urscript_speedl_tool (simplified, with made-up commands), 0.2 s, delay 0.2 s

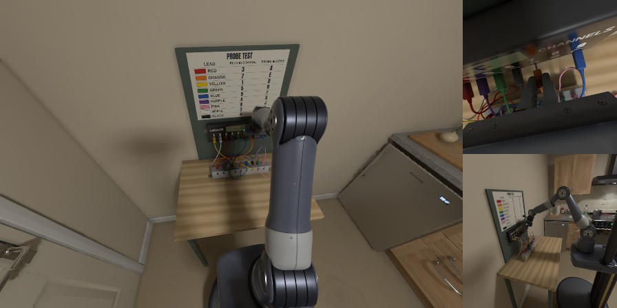R 112 542 665, -6 90 44, 99 0 14, 12. Base. Head -8 45. Camera 1609, 0 71 71, 100 0 0

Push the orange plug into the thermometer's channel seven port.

speedl(in_tool([0.028, -0.001, 0.013, 0.00, 0.00, 0.00]), a=5)
rq_move(255)
set_base([0.000, 0.000, 0.00])
set_head([0.00, 0.00])
